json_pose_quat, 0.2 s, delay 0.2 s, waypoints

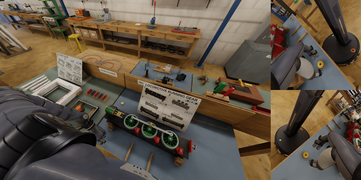R 189 -323 77, 0 0 -100, -34 94 0, 38, tips 15 20 125, 24 73 125, 6 73 125, -10 40 66, -21 39 59. L 163 346 35, 0 -1 -100, 17 99 -1, 38, tips 15 -21 125, 23 -73 126, 7 -73 125, -10 -40 66, -22 -39 60. Base. Camera 121 36 770, 60 30 -74, 45 -89 0
{"right": {"position": [0.189, -0.323, 0.077], "rotation": [0.002, -0.174, 0.985, 0.001], "gripper": 0.038, "thumb": [0.015, 0.020, 0.125], "index": [0.024, 0.073, 0.125], "middle": [0.006, 0.073, 0.125], "ring": [-0.010, 0.040, 0.066], "little": [-0.021, 0.039, 0.059]}, "left": {"position": [0.163, 0.346, 0.035], "rotation": [0.002, 0.085, 0.996, -0.003], "gripper": 0.038, "thumb": [0.015, -0.021, 0.125], "index": [0.023, -0.073, 0.126], "middle": [0.007, -0.073, 0.125], "ring": [-0.010, -0.040, 0.066], "little": [-0.022, -0.039, 0.060]}, "base": [0.000, 0.000, 0.000]}

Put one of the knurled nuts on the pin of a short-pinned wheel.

{"right": {"position": [0.189, -0.323, 0.076], "rotation": [0.002, -0.172, 0.985, 0.001], "little": [-0.022, 0.040, 0.058]}, "left": {"position": [0.162, 0.346, 0.013], "rotation": [-0.002, 0.079, 0.997, -0.002], "thumb": [0.015, -0.020, 0.125], "middle": [0.006, -0.073, 0.126], "ring": [-0.010, -0.041, 0.065], "little": [-0.021, -0.039, 0.060]}, "base": [0.000, 0.000, -0.001]}
